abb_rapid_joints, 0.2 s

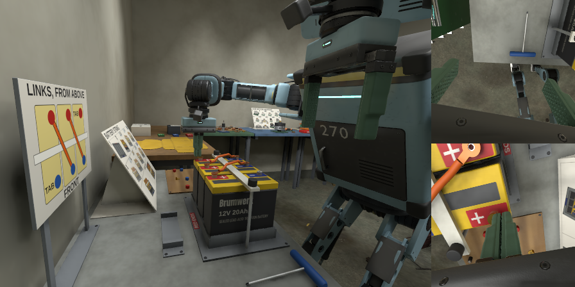R joints 125 52 -101 105 93 -84 -27, 501 -269 187, 0 0 -100, 99 -17 0, 0. L joints 139 40 -93 105 109 -96 46, 470 176 334, -1 0 -100, -34 -94 0, 110. Torso joints 395. Base. Camera 751 364 352, -44 -88 -19, -90 44 5
T_ROB_R: MoveAbsJ [125.4,51.6,-100.9,105.3,93.5,-84.4,-27.1], vmax, fine, tool0;
T_ROB_R: g_MoveTo 0.3;
T_ROB_L: MoveAbsJ [139.2,39.9,-92.8,105.3,109.1,-96.4,45.9], vmax, fine, tool0;
T_ROB_L: g_MoveTo 109.5;
Set_torso [394.9];
Set_base [0.0,0.0,0.0];

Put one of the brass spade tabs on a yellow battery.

T_ROB_R: g_MoveTo 16.3;
Set_base [0.2,0.0,0.0];
